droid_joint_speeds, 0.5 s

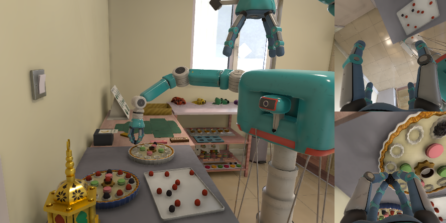R joints 73 73 -101 66 116 -53 -100, 516 -527 838, 12 9 -99, -16 99 7, 17, tips 0 -15 123, 16 0 123, 0 15 123, -15 0 123. L joints 124 43 -87 44 -63 115 -59, 523 219 1296, 0 0 -100, 0 -100 0, 126, tips 0 73 123, 73 0 123, 0 -73 123, -73 0 123. Torso joints 446. Base. Camera 952 605 1272, -47 -85 -21, -88 48 2

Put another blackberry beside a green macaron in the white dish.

[-0.05, -0.02, 0.02, -0.05, 0.02, 0.01, -0.05, 0.98, 0.000, 0.000, 0.000, 0.000, 0.000, 0.000, 0.000, 0.000, 0.000, 0.000, 0.000, 0.000, 0.00, 0.00, 0.00, 0.00, 0.00, 0.00, 0.00, 0.00, 0.000, 0.000, 0.000, 0.000, 0.000, 0.000, 0.000, 0.000, 0.000, 0.000, 0.000, 0.000, 0.000, 0.000, 0.000, 0.000]
